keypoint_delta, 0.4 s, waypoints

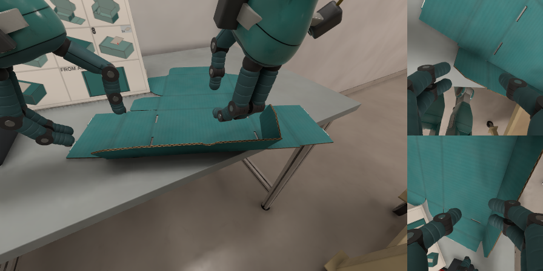R 26 122 214, -25 90 34, 28 41 -87, 34, tips 0 -26 145, 12 24 147, -12 25 147. L -162 140 180, 18 98 9, 81 -20 55, 60, tips 0 39 146, 12 -39 147, -12 -38 147. Base. Head 0 44. Camera 246, 0 70 72, 100 0 0

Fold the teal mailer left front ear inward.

R469512448535502515509503501t500500500i500501500m500500500 L477507470510504469481500508t500500500i500500500m500499501 B500500500 E500500
